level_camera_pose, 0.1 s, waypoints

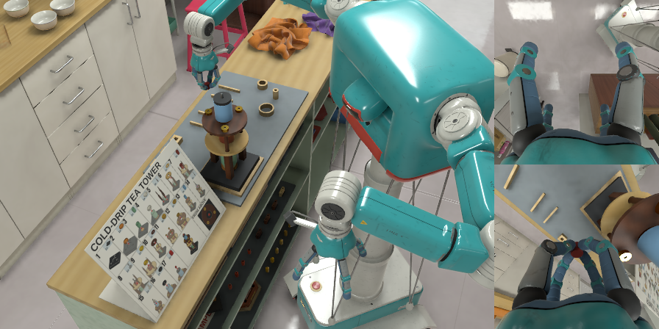R -176 1027 1312, 1 100 1, -38 2 -92, 13, tips 0 -12 123, 12 0 122, 0 14 123, -14 0 122. L 124 905 561, 0 100 0, -34 0 94, 126, tips 0 73 123, 73 0 123, 0 -73 123, -73 0 123. Base. Camera 2118, -4 73 68, 100 5 0
R456757578501600501462502408013t500500500i500500500m500500500r500500500 L531726390500600500466500594126t500500500i500500500m500500500r500500500 B500500500

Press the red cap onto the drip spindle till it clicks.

R466739556500600500462500407001t500515491i478500486m500477486r521500487
